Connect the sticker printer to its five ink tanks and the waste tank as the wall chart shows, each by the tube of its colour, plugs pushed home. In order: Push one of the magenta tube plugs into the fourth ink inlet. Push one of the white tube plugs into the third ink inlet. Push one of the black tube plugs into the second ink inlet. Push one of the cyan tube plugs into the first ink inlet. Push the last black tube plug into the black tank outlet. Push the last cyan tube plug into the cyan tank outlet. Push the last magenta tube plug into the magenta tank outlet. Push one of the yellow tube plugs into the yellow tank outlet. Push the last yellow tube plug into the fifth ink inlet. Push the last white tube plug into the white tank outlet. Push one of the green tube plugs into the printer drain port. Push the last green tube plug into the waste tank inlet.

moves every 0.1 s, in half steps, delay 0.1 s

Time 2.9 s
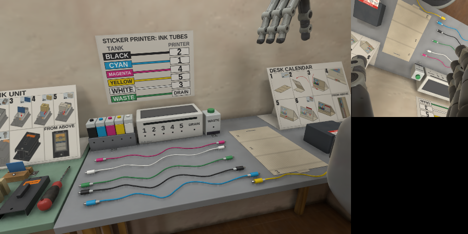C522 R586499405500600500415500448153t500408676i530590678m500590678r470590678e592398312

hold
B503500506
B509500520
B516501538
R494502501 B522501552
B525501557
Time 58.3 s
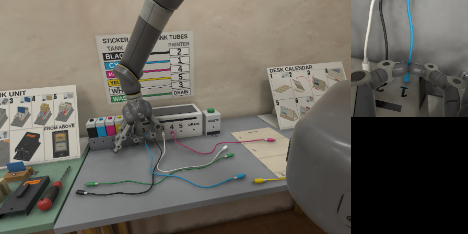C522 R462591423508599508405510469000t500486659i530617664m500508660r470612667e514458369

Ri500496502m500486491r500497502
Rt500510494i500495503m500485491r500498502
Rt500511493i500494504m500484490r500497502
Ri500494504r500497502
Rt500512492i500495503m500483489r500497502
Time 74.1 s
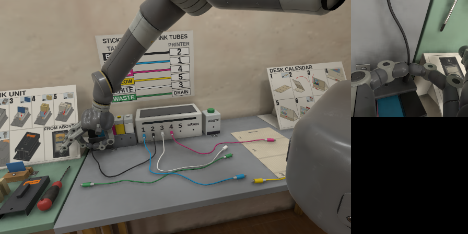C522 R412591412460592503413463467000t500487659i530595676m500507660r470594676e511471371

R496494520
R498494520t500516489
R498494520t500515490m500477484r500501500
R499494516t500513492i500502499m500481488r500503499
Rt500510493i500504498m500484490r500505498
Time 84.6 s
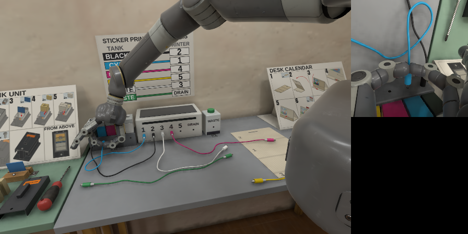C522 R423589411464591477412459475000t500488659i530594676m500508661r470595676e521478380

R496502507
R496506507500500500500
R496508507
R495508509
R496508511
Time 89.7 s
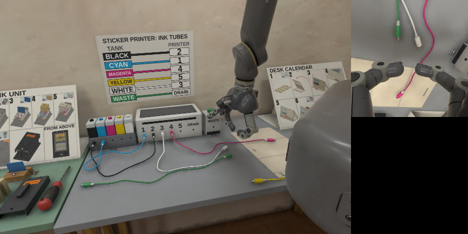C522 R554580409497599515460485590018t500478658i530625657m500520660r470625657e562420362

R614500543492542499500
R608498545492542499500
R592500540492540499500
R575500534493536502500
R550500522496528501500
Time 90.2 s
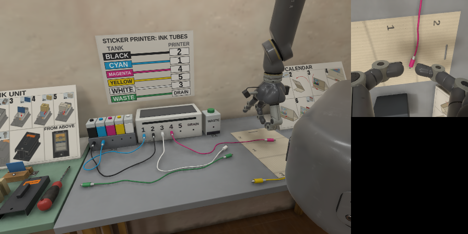C522 R584580421501600507498493600018t500478658i530625657m500520660r470625657e576425368

R527498513497522501500
hold
R504500501500504500500
R500500500
hold
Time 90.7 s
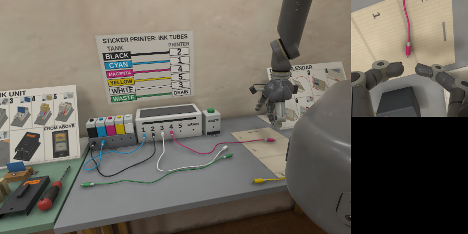C522 R592580424500600504515496599018t500478658i530625657m500520660r470625657e579427370

hold
hold
R494522500
R484544503
R475556507501502498500
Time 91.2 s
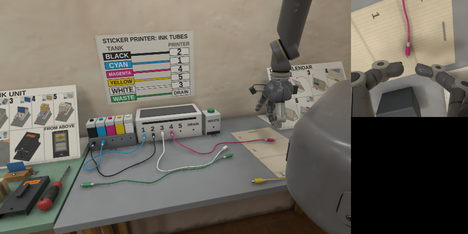C522 R591581424500600504515496599018t500478658i530625657m500520660r470625657e578428371

R472556508501504498500
R480552504
R491544501
R498534499
R500524500t500504500m500496500
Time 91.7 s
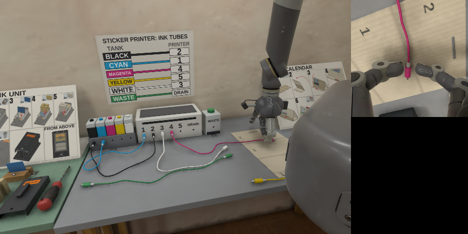C522 R586596425501600503517496599018t500478658i530625657m500520660r470625657e575439379

R500512500t500505500
R501506498m500495500
Rt500504500m500495500
Rt500503500m500495500
Rt500503500m500495500
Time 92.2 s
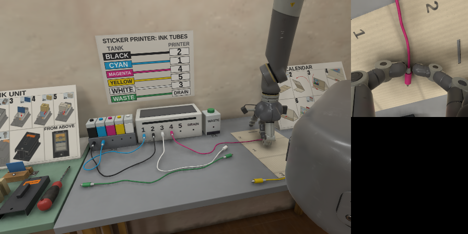C522 R586600425501600504517496598009t500483658i530625657m500515660r470625657e576442380

Rt500504500m500495500
Rt500504500m500495500
Rt500501500m500499500
Rt500503498i500497502m500495497r500498502
R500490500i500496503m500494497r500495504
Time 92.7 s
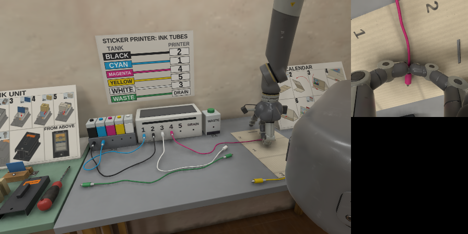C522 R586599425501600504517496598000t500486659i530625657m500510661r470625657e576441380

R500476500i500495504r500494505
R499458497500498500500i500496504r500495504
R495442494500494500500i500496503r500497503
R483428482501488498500t500503498i500497503r500498502
R468420463501480498500i500499501
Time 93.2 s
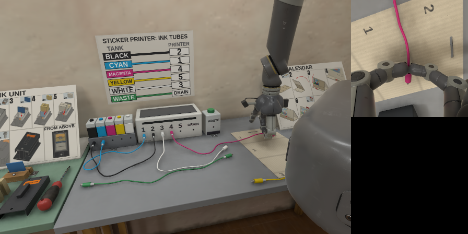C522 R586591425501600504515496599000t500486658i530619662m500509660r470619662e575435376

R449422442503474497500i500499501
R433432428503472497500i500502498
R421444418503470499500
R413454416503470499500i500501499
R411464417503470499500i500498502
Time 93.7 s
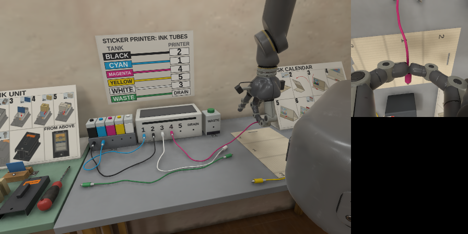C522 R571571408502600508490492599000t500486658i530619662m500509660r470618663e567415357

R406472418503470499500
R403478421503470499500
R400482424503468499500i500502498
R396488431502468501500
R396494438504468501500
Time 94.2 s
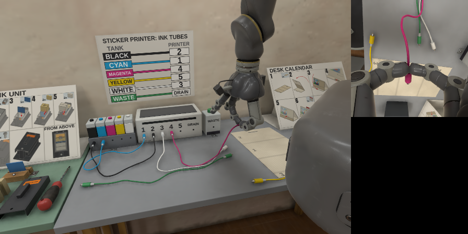C522 R545563386500599513462488592000t500486658i530617663m500509660r470618663e554404338

R390498442504466501500
R384500449504466501500
R381500458504464501500
R377502470505462504500
R376502482505462504500
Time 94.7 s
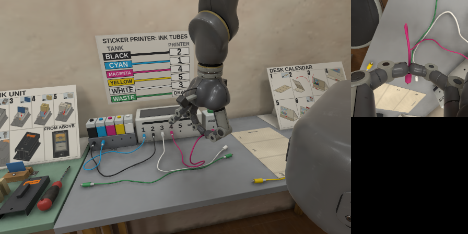C522 R514563371495598517434484574000t500487658i530616664m500509660r470618663e539404326

R375502492505460504500
R374502506505460504500
R378506522505460506500
R381512538503460505500
R388516550503462505500
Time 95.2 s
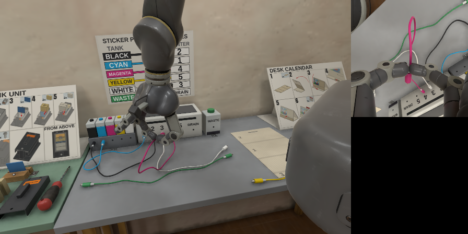C522 R479564370486597518412480543000t500487658i530616664m500509660r470618663e526410327

R393522560504462508500
R400528569504462508500
R408536578504464508500
R415544584502464507500
R425552585502466507500
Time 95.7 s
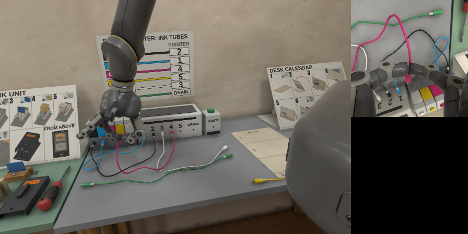C522 R450571386477596514403476508000t500487658i530616664m500509660r470618663e518426347

R438556583501470509500
R454560571501474509500
R471560558502478507500
R483552541503484505500
R493542527503490505500
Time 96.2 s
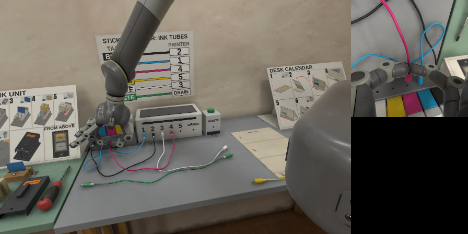C522 R433586405470595507406471481000t500487658i530616664m500509660r470618663e518452369

R500524515501494504500
hold
R501500503
hold
hold
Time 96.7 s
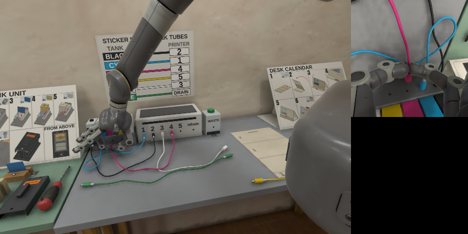C522 R432592409467594506408469476000t500487658i530616664m500509660r470618663e519459373

hold
hold
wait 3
R499498502502502501500
R499496508
R499494510504502501500
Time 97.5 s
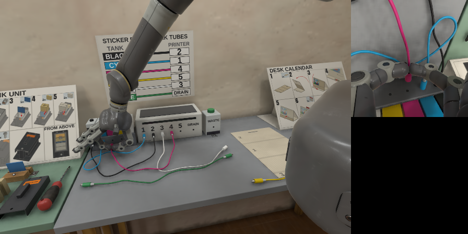C522 R432592409467594506408469477000t500487658i530616664m500509660r470618663e519458373

R498494512
R497496510502502501500
R499496510503502499500
R499496508504502501500
R498496508
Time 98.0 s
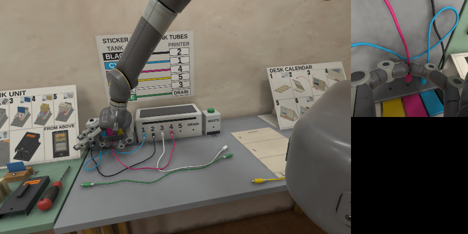C522 R432591412467594509407470478000t500487658i530616664m500509660r470618663e518458372

R499500508
R497502510
R498504508
R497502510
R497502510
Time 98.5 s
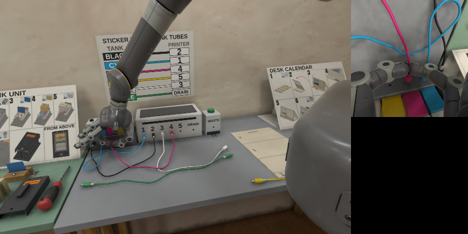C522 R431591414466594510407469478000t500487658i530616664m500509660r470618663e518459373

R496500511
R497498510503496499500t500504498i500503497m500493496r500499501
R497494510504492499500
R497494510504490501500t500505497i500502498m500492495
R498494512504490501500t500506497m500491495r500500499
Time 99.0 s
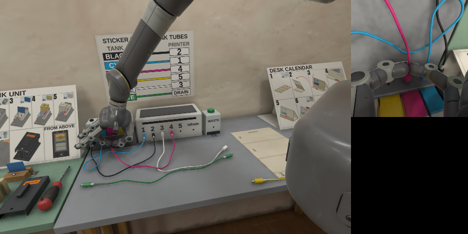C522 R430591416467594510408470475000t500486658i530615665m500509660r470617663e518460373

R497494516504492501500
R495494515504494501500t500507496i500504497m500490494r500499500
R495492517i500504497m500489494r500494504
R496492520t500508495i500503497m500488493r500494504
R496492520t500509495i500502498r500494504
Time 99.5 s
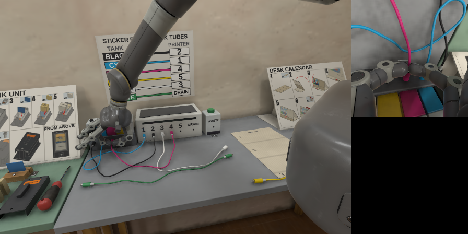C522 R430591416466594509410470469000t500486659i530614666m500508660r470615664e519461374

Rt500510494i500501499m500487492r500496503
hold
Rt500511493m500485491r500497502
Ri500503498r500497502
Rm500484490r500496502
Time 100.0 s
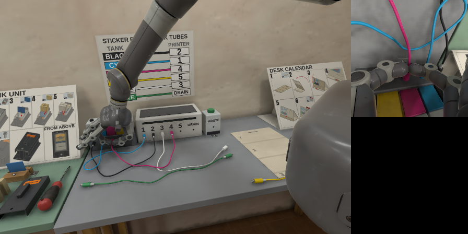C522 R430591417466594509410470469000t500486659i530611668m500508660r470608669e519462374

R499494510t500510493i500505497m500486491r500499500
R499498502502500501500t500503496i500505496m500496495r500508495
R501498498t500495498i500505496m500508499r500517488
Rt500492499i500505496m500512500r500517488
R503498499t500492500i500505496m500513502r500511491
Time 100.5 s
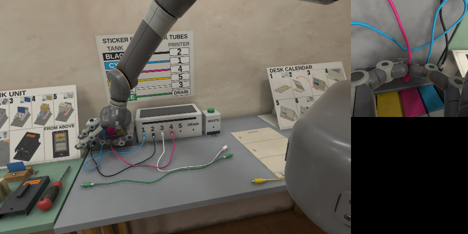C522 R430591417466593510410470469003t500484657i530615665m500511658r470617663e519461374

Rt500493501i500505496m500507501
R500502500499500497500t500497500i500505496
R500500500t500499500i500505496r500505496
R501500498500500500500t500501500i500505495r500505496
hold
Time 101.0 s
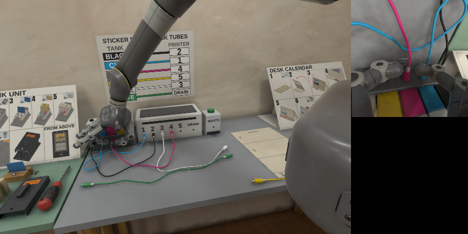C522 R430591417467594510409471469020t500477657i530621660m500520660r470621660e518461374

Ri500504496
R505492497500496500500i500503497
R516478488499490497500i500503497
R536472480499480496500
R559474473498472493500i500503497
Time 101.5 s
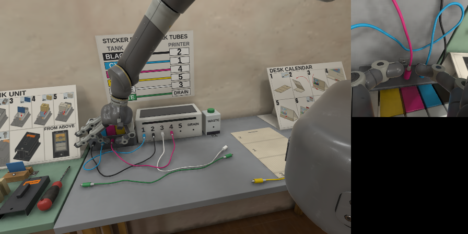C522 R432588415467594508411472464019t500478657i530619662m500520660r470625657e521459374

R583480470498466493500i500503497
R601484467498464493500i500503497
R611488462497464491500i500503497
R616492459497462489500i500504497
R617494455499462491500
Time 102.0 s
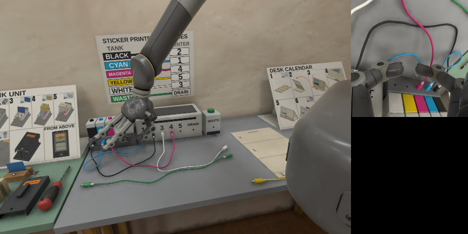C522 R458583406473596498426478437019t500478657i530616664m500520660r470625657e538447378

R619496456499464491500
R619498456499466491500i500505496
R618500453501468492500i500505496
R618502453501468492500i500504496
R618502453501466490500
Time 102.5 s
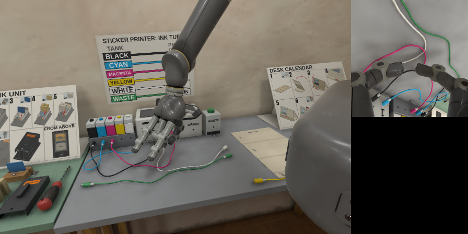C522 R491582394481598492449483416019t500478657i530623659m500520660r470625657e558437377

R618500453503466490500i500503497
R618500453502466492500i500503497
R618500451502466492500
R618502453502466492500
R613502454504466493500
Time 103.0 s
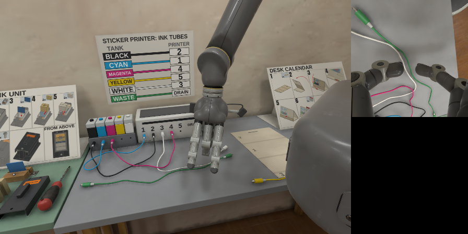C522 R524582381491599491479489403019t500478657i530621660m500520660r470625657e572427371

R611500455504466493500i500503497
R601498459506466494500
R586500466506468494500
R563500474504472493500i500503497
R539500483504476495500
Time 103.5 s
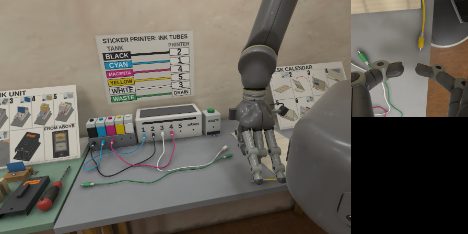C522 R551582371498600495510495401019t500478657i530619662m500520660r470625657e578419362

R522500490503484497500i500503497
Ri500503497
Ri500503497
Ri500503497
hold
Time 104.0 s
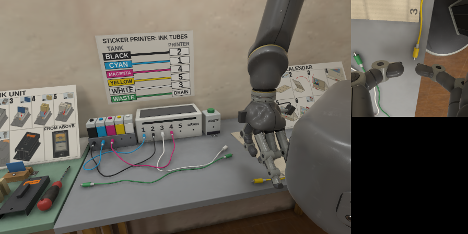C522 R555582369500600497520497402019t500478657i530616664m500520660r470625657e576417360

R505510497500502500500i500505496e491506508
R513528493501508498500i500506495e464516520
R516534488501510498500e452522527
R514528488500510500500i500505496e468518521
R514520488500508500500i500505496e507518519
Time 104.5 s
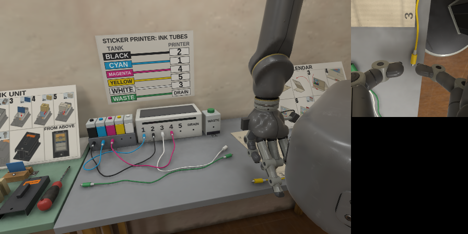C522 R558588367501600496515496401019t500478657i530619662m500520660r470625657e570420364

R514518490501508498500i500505496
R513518492501510498500i500503497
R511524491500508500500
R508532494500504500500
R505534497500502500500
